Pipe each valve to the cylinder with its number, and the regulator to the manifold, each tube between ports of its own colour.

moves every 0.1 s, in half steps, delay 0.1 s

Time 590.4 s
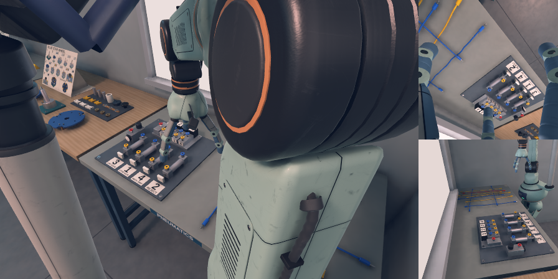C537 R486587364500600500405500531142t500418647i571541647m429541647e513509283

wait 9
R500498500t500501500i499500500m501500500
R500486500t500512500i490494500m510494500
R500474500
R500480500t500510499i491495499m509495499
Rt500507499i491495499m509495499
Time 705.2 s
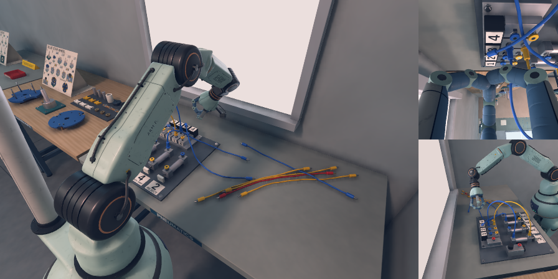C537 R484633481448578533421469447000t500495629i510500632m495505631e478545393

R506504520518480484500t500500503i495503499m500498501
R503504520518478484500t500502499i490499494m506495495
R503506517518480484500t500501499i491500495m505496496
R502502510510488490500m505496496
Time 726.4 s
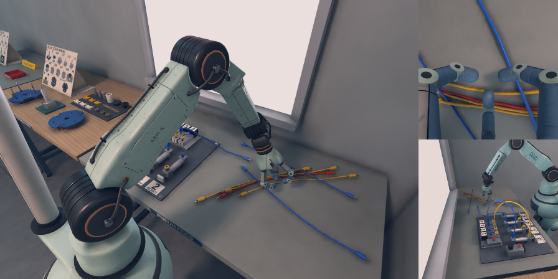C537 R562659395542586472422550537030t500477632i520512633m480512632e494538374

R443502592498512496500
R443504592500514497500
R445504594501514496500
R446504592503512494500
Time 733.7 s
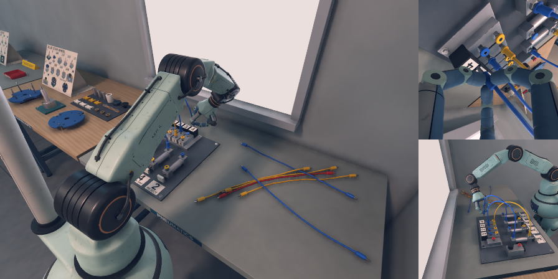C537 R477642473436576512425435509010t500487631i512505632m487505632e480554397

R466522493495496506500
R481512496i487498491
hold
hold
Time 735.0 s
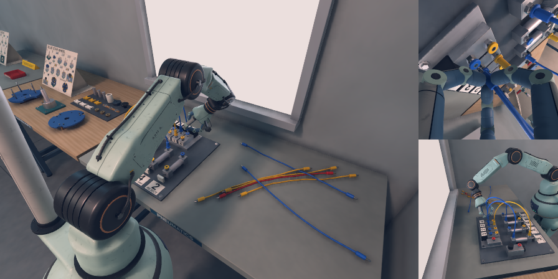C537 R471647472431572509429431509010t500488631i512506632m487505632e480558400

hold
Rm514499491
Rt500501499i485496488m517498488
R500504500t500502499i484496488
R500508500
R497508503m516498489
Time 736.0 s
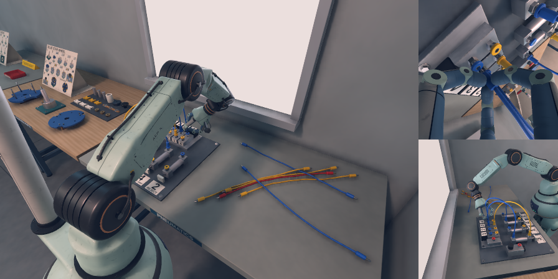C537 R470649472431572509429431509010t500488630i512506632m487505632e479560401

R499506499500500497500
R503502497498500490500t500500501m517498488
R503502497500500486500
R503506497
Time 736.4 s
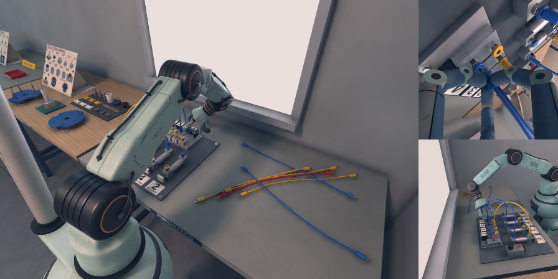C537 R471650472434574508426433509010t500488630i512506632m487506632e479559401

R504508498500500497500
R503510500
R501508501
hold
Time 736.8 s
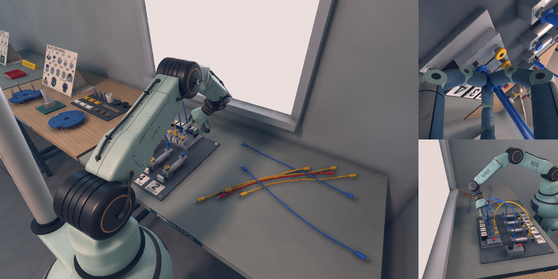C537 R471651472436577508424436509010t500488630i512506632m488506632e478558401

R501504499m516498489
hold
hold
hold
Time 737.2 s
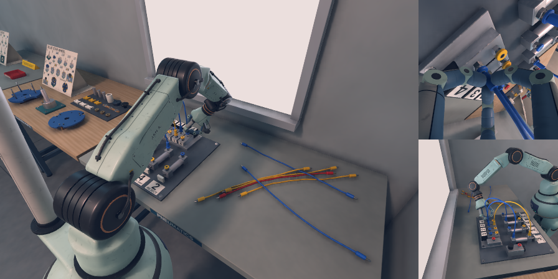C537 R471652472437577508424436509010t500488630i512506632m488506632e478558401

Ri488496492m513498492
Ri495499498m505499498
Rt500499500i501500500m499500500
Rt500496500i503502500m497502500
Rt500495500i504502500m496502500
hold
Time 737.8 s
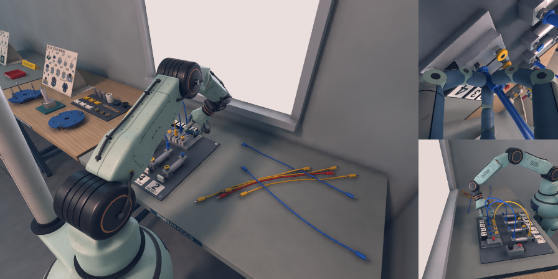C537 R471652472437577508424436509013t500487630i513506632m486507632e478558401

Ri502502500m499501500
Rt500498501m499501500
R500498500499500499500t500498502i501501501m500501501
R496484502498500487500t500498502
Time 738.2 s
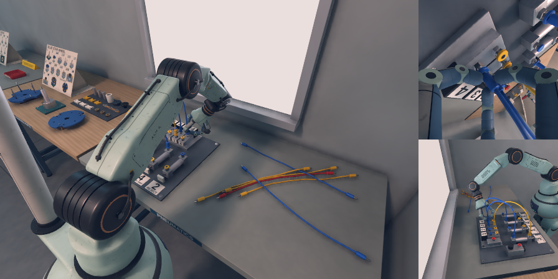C537 R471652472437577508424436509020t500483631i516509632m484508632e478558401

R492470500496498477500t500504501i496498501m504499501
R492468500496498475500
R493480502498500473500t500505500i495498500m505498500
R496488502496500472500t500499500i495498500m505497500
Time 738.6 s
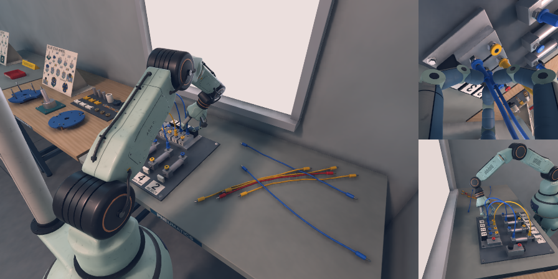C537 R470647472450586506414449510015t500485633i514507633m487508633e473551399

R496494502496500475500i495497500m505497500
R497500500498500484500i495497500m505497500
Ri495497499m505497499
Ri495497499m505497499
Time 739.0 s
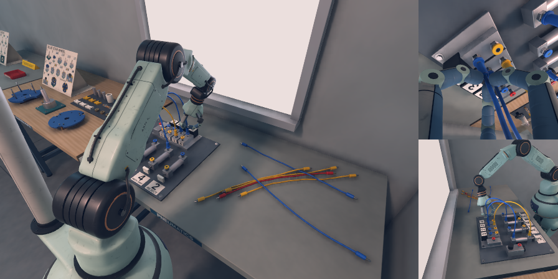C537 R470646472463593505408463511008t500484633i508505633m491505634e468545398

R500502500i494497499m502500499
R500504500t500502499i497499498m503499498
R501508501t500505498i493497495m508497495
R501512501t500505500i498500499m503501499
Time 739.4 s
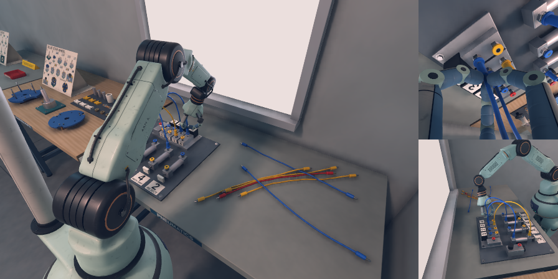C537 R470646472463593505408463511006t500485632i507503633m491503633e468545398

R500514500t500504501i499501500m502501500
R500516500t500504501
R500520500t500504501m501500500
R499522499t500504501
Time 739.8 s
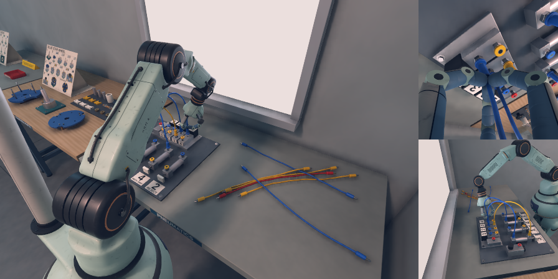C537 R470648472463593505408463511003t500490632i507505633m491505633e468546398

R499520499t500502499i496497497m505497497
R497522500t500504496i491493493m510494493
R496524499t500507495i487491490m514491490
R496524499
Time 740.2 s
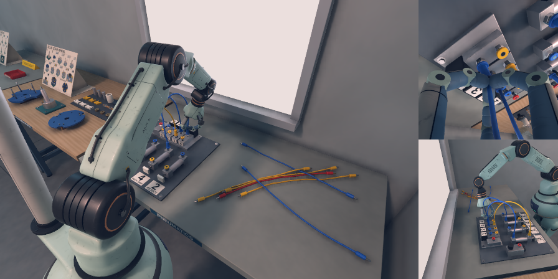C537 R471649472463593505408463511002t500492630i507506631m492506631e468547399

Ri488491492m513492492
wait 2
R497508500t500505498i490492494m511493494
R503496500t500497500i499497498m502498498
R513486498503504500500t500488502i509504501m492504501
